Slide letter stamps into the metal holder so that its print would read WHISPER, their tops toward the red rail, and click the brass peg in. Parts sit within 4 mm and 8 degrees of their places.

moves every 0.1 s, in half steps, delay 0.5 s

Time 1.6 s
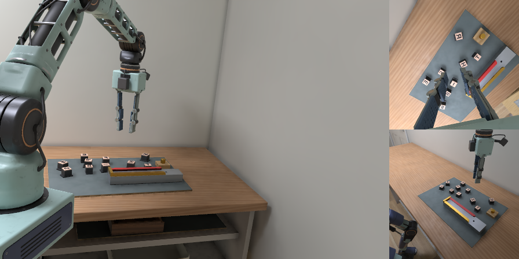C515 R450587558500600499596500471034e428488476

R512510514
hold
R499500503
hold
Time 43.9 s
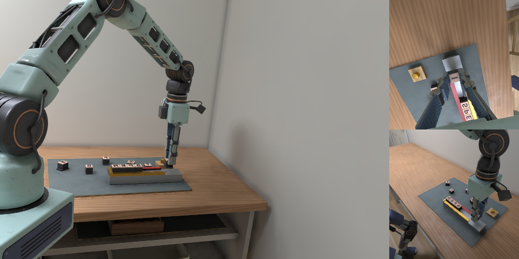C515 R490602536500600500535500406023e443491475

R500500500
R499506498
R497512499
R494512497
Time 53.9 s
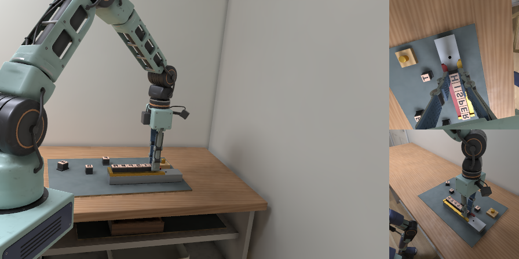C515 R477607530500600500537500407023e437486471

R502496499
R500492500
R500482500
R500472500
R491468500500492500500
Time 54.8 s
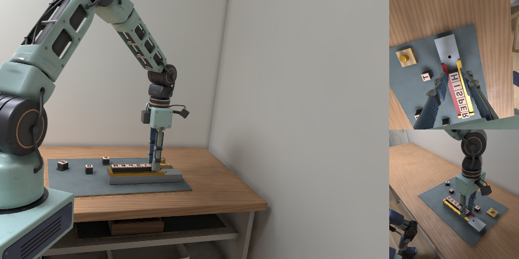C515 R477605530500600500537500407035e437485471

R397500503498410501500
R393500503498404501500
R389500505498400501500
R391500504500402500500
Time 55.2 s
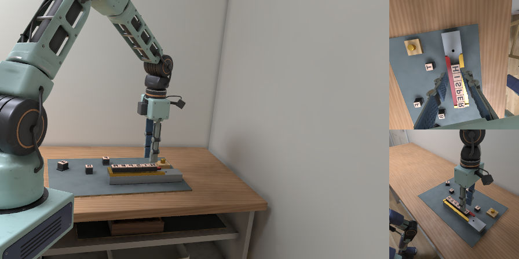C515 R472599530500600500552500414035e435481467

R391500504500404500500
R390500502498404501500
R390502502498402501500
R397510503498406501500
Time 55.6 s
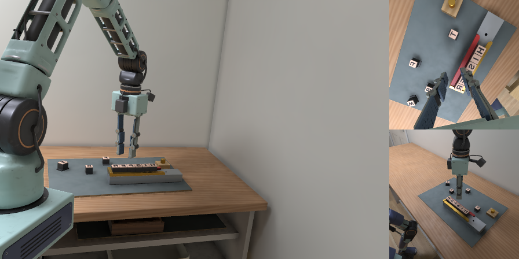C515 R454599531500600500589500454035e430477462

R406520503498414501500
R422530503498430501500
R445534503501450502500
R469530501501472502500
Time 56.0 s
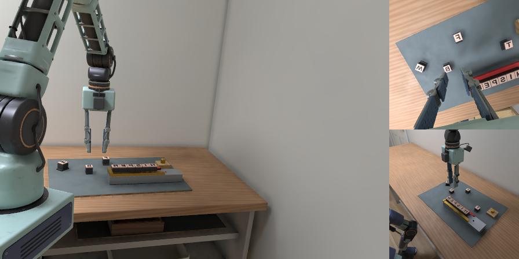C515 R428598531501600500594499535035e425476461

R487522500501488502500
R496514500
hold
hold
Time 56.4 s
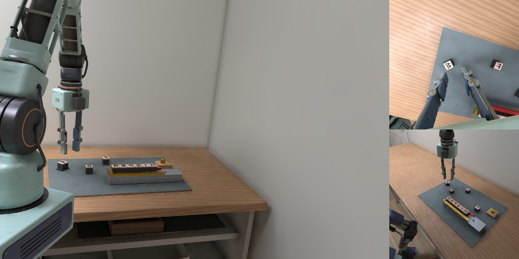C515 R407602532501600499555500584035e422478465

hold
R501506502
R501512502
R500520500
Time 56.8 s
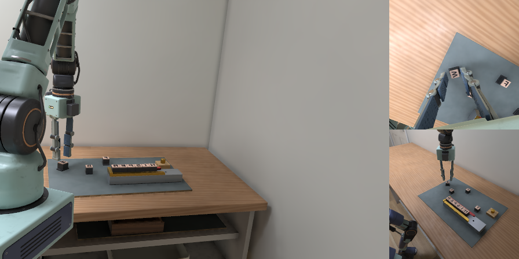C515 R403607532500600500543500590035e422480468

R499526498
R500522500
R501514502
R500508500
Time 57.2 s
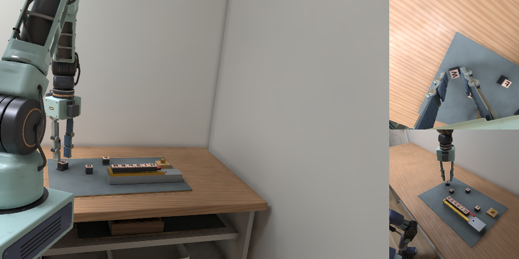C515 R403608532500600500544500590035e422480468

hold
hold
hold
R500498500500500500478
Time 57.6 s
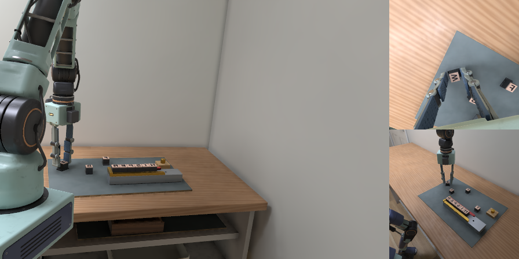C515 R403613532500600500544500590035e422482470

hold
R500500500
hold
hold
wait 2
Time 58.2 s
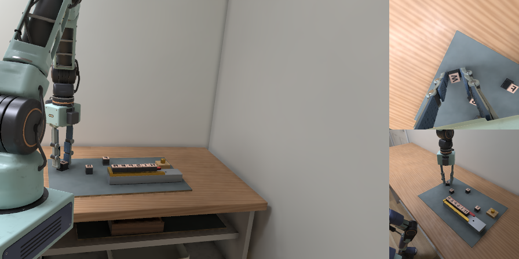C515 R403614532500600500544500590035e422483471

hold
R500496500
R500486500
R504466500500502500500
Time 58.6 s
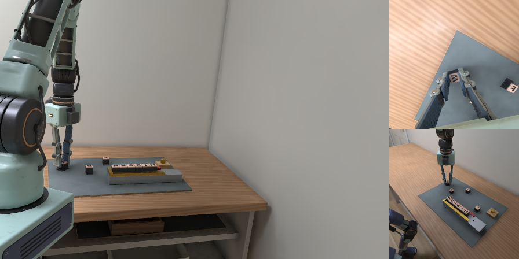C515 R403613532500600500544500590023e422483471

R512446501500508500500
R528438501500520500500
R551446502500538500500
R577460504498560501500
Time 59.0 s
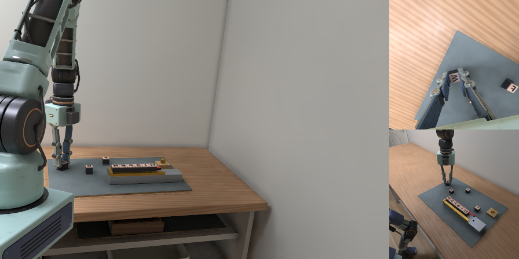C515 R403613532500600500544500590023e422483471

R604478503498580501500
R620492503500590500500
R629498503502596499500
R627500504501596497500
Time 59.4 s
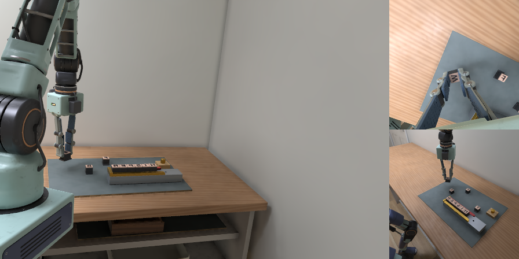C515 R406603532500600501550500586023e422478465

R630500505499598498500
R630500505500600500500
R627502504502596499500
R629500503501598497500
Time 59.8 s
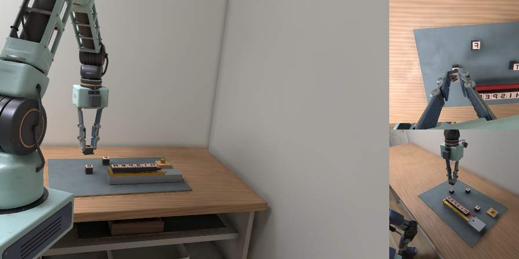C515 R427597533499600500588501547023e427476461

R624502503501594497500
R607508504501582497500
R590516503501570497500
R561524503500548500500
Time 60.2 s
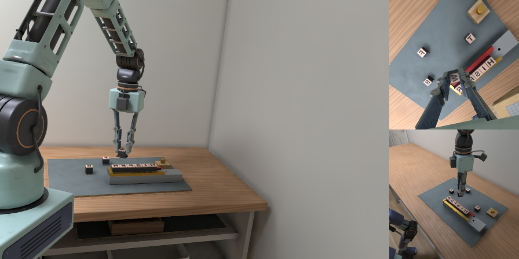C515 R455597534499600500597501476023e433479464

R535530502502526499500
R516528500501512497500
R504520500
R500510500500500500500
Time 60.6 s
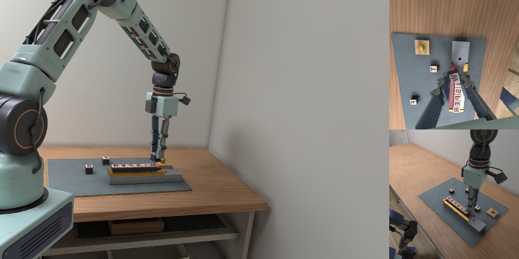C515 R481598535500600500559500419023e440486471

hold
hold
hold
R499504498
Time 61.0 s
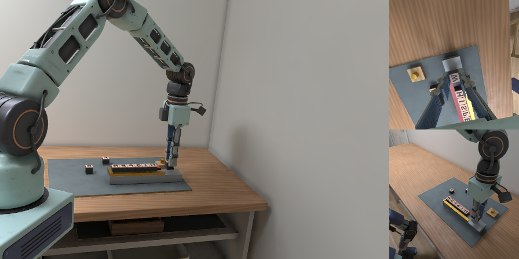C515 R491604536500600500537500407023e444491475

R499510498
R497512499
R495508498
R486506494
R476504490
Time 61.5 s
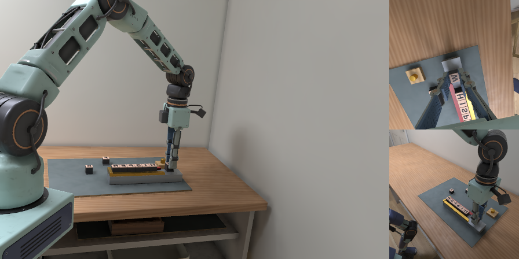C515 R491605536500600500537500407023e444492475

R472504490
R472504490
R476504490
R482502492
